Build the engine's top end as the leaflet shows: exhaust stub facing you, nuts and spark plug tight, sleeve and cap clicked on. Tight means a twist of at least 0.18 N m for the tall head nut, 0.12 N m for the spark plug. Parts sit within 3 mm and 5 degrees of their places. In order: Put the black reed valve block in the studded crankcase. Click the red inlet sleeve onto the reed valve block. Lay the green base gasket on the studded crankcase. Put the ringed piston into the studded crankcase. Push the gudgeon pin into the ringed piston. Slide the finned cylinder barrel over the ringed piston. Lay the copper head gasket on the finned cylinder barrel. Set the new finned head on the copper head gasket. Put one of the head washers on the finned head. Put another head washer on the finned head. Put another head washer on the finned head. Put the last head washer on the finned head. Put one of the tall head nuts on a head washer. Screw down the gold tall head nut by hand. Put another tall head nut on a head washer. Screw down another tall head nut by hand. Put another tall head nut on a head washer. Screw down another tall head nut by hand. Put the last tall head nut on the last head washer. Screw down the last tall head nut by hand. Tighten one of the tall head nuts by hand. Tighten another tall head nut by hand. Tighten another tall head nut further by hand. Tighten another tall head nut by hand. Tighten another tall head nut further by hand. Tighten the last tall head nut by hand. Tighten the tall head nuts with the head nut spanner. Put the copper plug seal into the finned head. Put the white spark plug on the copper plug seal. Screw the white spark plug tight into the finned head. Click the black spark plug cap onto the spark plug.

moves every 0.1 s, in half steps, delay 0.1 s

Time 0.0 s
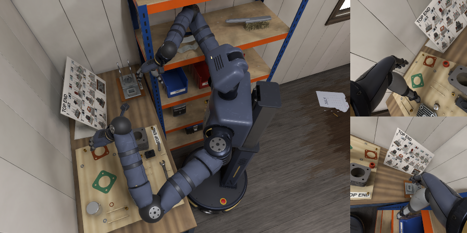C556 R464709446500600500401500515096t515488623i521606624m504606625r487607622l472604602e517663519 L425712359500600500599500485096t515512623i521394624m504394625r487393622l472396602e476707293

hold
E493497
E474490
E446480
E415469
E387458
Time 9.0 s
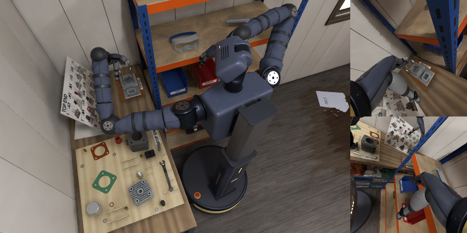C556 R544702463500600500403500523096t515488623i521606624m504606625r487607622l472604602e633660506 L421712469500600500485500401096t515512623i521394624m504394625r487393622l472396602e424709381

L498500496 B500500492
hold
hold
hold
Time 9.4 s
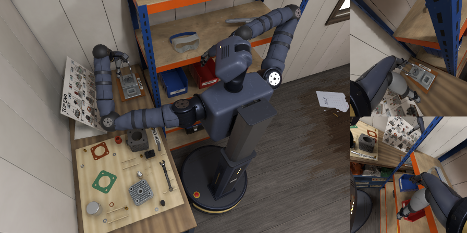C556 R545703463500600500404500526096t515488623i521606624m504606625r487607622l472604602e636660503 L423712473500600500482500402096t515512623i521394624m504394625r487393622l472396602e423709386

hold
hold
E493499
E477498
E454496
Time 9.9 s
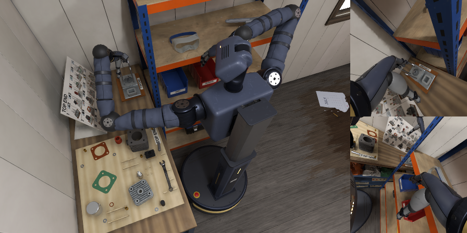C556 R545703463500600500403500526096t515488623i521606624m504606625r487607622l472604602e636660503 L423712473500600501482501402096t515512623i521394624m504394625r487393622l472396602e423709385

E428494
E403491
E380489
E361487
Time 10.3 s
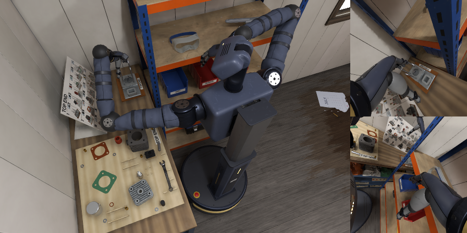C556 R545703463500600500403500526096t515488623i521606624m504606625r487607622l472604602e636660503 L423712473500600501482501402096t515512623i521394624m504394625r487393622l472396602e423709385

E345486
E332485
E324484
E321484
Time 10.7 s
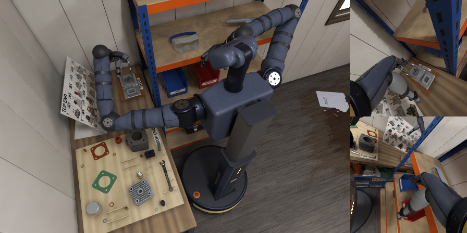C556 R545703463500600500403500526096t515488623i521606624m504606625r487607622l472604602e636660503 L423712473500600501482501402096t515512623i521394624m504394625r487393622l472396602e423709385

E322484
E327484
E337485
E351487
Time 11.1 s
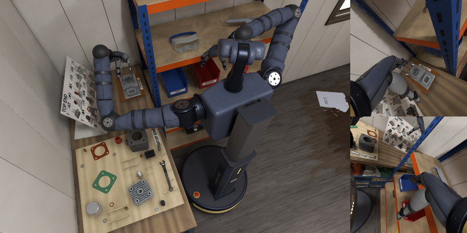C556 R545703463500600500403500526096t515488623i521606624m504606625r487607622l472604602e636660503 L423712473500600501482501402096t515512623i521394624m504394625r487393622l472396602e423709385

E369488
E390490
E414492
E440495
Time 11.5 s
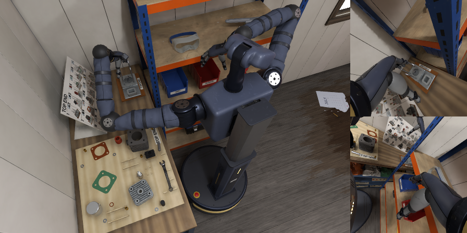C556 R545703463500600500403500526096t515488623i521606624m504606625r487607622l472604602e636660503 L423712473500600501482501402096t515512623i521394624m504394625r487393622l472396602e423709385

hold
hold
hold
hold
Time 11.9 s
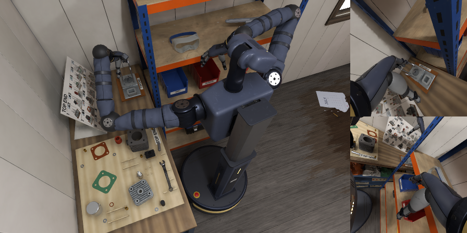C556 R545703463500600500403500526096t515488623i521606624m504606625r487607622l472604602e636660503 L423712473500600501482501402096t515512623i521394624m504394625r487393622l472396602e423709385

hold
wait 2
R512496504500490500500
R524494511500478500500
R534494516500470500500
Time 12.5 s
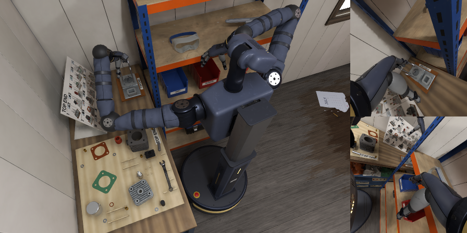C556 R546702463500600500403500525096t515488623i521606624m504606625r487607622l472604602e637662504 L423712473500600501482501402096t515512623i521394624m504394625r487393622l472396602e423709385

R541494517500464500500
R543496517500464500500
R546498516500464500500
R549502515500464500500
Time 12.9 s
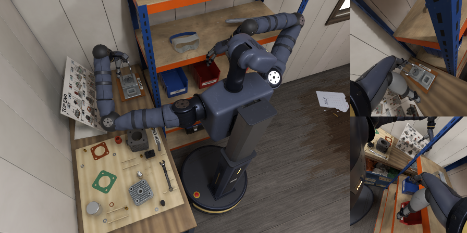C556 R554701467500600500400500499096t515488623i521606624m504606625r487607622l472604602e647673505 L423712473500600501482501402096t515512623i521394624m504394625r487393622l472396602e423709385

R553504515500464500500
R560510514501462498500
R563516514501462498500e556544469
R569522512500464500500
